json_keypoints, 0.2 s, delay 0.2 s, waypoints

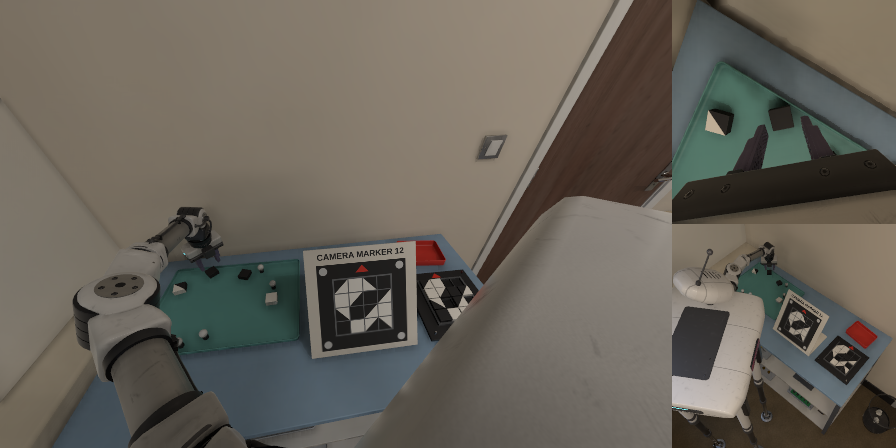R 961 -74 64, 20 3 -98, 19 -98 0, 47. Base. Head -40 37. Camera 237 -56 663, 61 -52 -60, -65 -76 0
{"arm": {"points": [937.8, -78.1, 181.1, 955.1, -41.2, 63.4, 967.7, -106.7, 63.7]}, "base": [0.0, 0.0, 0.000], "head": [-0.706, 0.645]}

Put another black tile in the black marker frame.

{"arm": {"points": [941.4, -73.0, 178.9, 959.6, -35.9, 61.4, 972.1, -101.4, 61.6]}, "base": [0.4, 0.3, 0.000], "head": [-0.696, 0.646]}
